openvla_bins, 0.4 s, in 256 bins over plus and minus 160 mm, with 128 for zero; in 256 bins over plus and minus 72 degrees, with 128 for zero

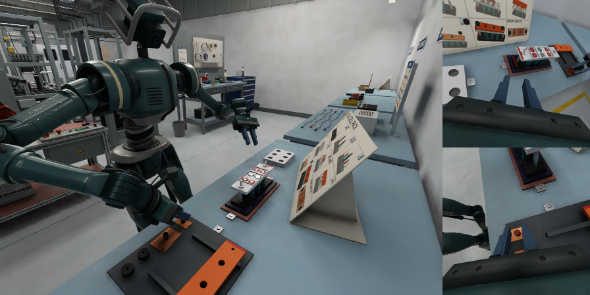R -110 188 574, 45 48 75, 75 25 -61, 23. L 128 -24 857, 22 85 -49, -89 -3 -45, 28. Base. Camera 428, 1 -92 -38

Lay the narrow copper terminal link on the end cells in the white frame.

128 136 132 128 128 128 53 128 128 128 128 128 128 64 128 128 128
